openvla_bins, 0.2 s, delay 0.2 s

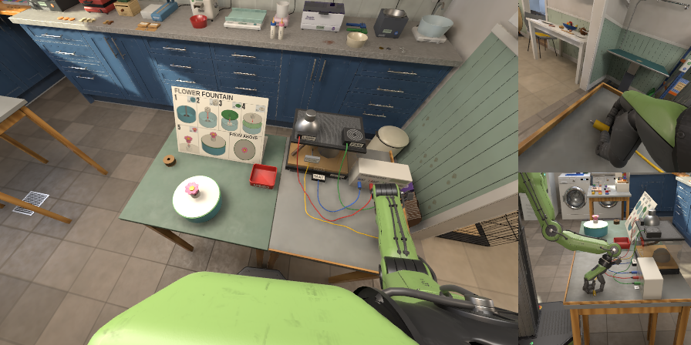R 490 260 722, 28 54 79, 0 83 -56, 1, tips 18 34 105, 19 58 106, 7 44 72, -10 41 64. Base. Camera 743, 0 -54 -84

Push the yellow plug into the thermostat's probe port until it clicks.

130 119 119 139 124 112 0 127 124 132 127 132 132 128 128 127 128 128 128 128 128 128
